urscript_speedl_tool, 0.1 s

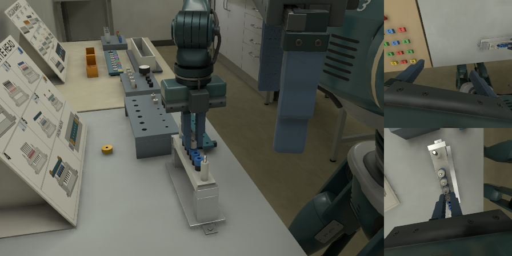R 3 332 599, 0 100 0, 96 0 27, 13. L 73 117 277, 0 100 0, 7 0 100, 110. Base. Camera 458, 0 46 89, 100 0 0

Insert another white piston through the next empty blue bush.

speedl(in_tool([0.000, 0.000, 0.000, 0.00, 0.00, 0.00]), a=5) # right
rq_move(255) # right
speedl(in_tool([0.000, 0.000, 0.000, 0.00, 0.00, 0.00]), a=5) # left
rq_move(0) # left
set_base([0.000, 0.000, 0.00])
